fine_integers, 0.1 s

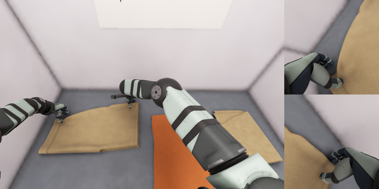R 639 -106 852, -21 6 -98, 93 -31 -22, 47, tips 13 9 104, 18 69 105, 3 69 105, -11 69 102. L 651 271 858, -19 6 -98, -93 31 20, 47, tips 13 -9 104, 18 -69 105, 4 -69 105, -11 -69 102. Base. Head -17 49. Camera 131 -22 1523, 63 -20 -75, -29 -96 0
63866,-10567,85235,-24025,-17353,1987,4707,1292,941,10414,1779,6891,10544,344,6925,10546,-1082,6917,10236,65080,27149,85850,17621,-24468,-2477,4689,1281,-948,10423,1793,-6903,10494,358,-6890,10499,-1056,-6927,10223,0,0,0,-2993,8505

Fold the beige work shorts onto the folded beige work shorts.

64825,-10845,85640,-24366,-17602,1581,4727,1278,938,10414,1766,6931,10538,325,6958,10545,-1082,6931,10236,65963,26845,86266,17794,-24723,-1922,4698,1293,-911,10440,1775,-6930,10498,365,-6911,10485,-1070,-6902,10223,-17,1,-1,-3006,8513
